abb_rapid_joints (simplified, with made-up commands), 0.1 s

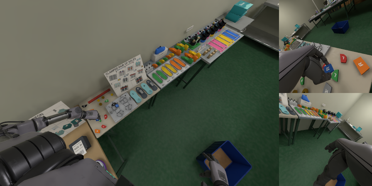R joints -51 59 133 2 -44 57, 296 -373 259, 0 0 -100, 100 0 0, 96, tips 15 -12 123, 26 105 124, 5 106 125, -16 106 122, -40 102 103. L joints -49 56 97 108 -28 -89, 146 453 75, 0 0 -100, -65 76 0, 12, tips 14 -27 124, 22 -65 126, 5 -44 68, -12 -41 60, -27 -38 55. Torso joints 665. Base. Head 32 64. Camera 213 33 957, 37 23 -90, 53 -85 0
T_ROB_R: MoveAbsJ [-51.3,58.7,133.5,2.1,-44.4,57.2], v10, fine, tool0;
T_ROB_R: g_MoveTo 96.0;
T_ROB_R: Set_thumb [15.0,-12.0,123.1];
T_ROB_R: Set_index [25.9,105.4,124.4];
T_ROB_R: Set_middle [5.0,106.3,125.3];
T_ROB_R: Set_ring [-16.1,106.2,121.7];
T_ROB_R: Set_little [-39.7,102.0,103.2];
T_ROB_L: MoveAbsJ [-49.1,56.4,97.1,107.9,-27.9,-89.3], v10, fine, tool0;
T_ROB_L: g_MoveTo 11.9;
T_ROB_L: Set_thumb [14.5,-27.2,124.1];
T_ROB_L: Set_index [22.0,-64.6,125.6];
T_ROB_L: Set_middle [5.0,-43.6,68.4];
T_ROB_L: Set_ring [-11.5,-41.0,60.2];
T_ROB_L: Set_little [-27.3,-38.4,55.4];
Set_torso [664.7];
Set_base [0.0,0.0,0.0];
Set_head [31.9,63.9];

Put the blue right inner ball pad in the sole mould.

T_ROB_R: MoveAbsJ [-51.6,59.2,133.4,1.8,-44.2,57.9], v20, fine, tool0;
T_ROB_L: MoveAbsJ [-50.1,60.4,105.2,95.9,-23.0,-69.6], v500, fine, tool0;
T_ROB_L: g_MoveTo 0.0;
T_ROB_L: Set_thumb [15.2,-31.7,123.1];
T_ROB_L: Set_index [22.0,-60.1,124.4];
T_ROB_L: Set_middle [5.0,-43.6,68.7];
T_ROB_L: Set_ring [-11.4,-41.0,60.1];
T_ROB_L: Set_little [-27.1,-38.5,55.4];
Set_base [0.0,-0.1,0.0];
